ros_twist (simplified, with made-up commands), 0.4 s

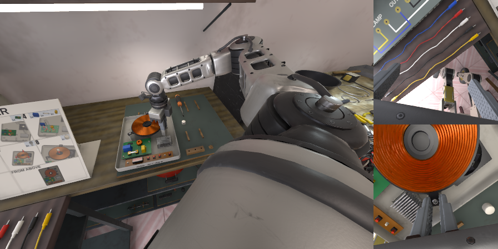R 422 -316 875, 0 0 -100, 40 -92 0, 13. L 403 295 1081, 0 0 -100, 0 -100 0, 110. Base. Head -52 45. Camera 90 -64 1286, 44 -56 -71, -79 -62 0

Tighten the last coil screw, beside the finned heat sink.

right_twist: {linear: {x: 0.001, y: 0.001, z: 0.000}, angular: {x: 0.00, y: 0.00, z: 0.01}}
right_gripper: {position: 0.006}
left_twist: {linear: {x: 0.000, y: 0.000, z: 0.000}, angular: {x: 0.00, y: 0.00, z: 0.00}}
left_gripper: {position: 0.110}
cmd_vel: {linear: {x: 0.000, y: 0.000}, angular: {z: 0.000}}
head: {pan: 0.00, tilt: 0.00}
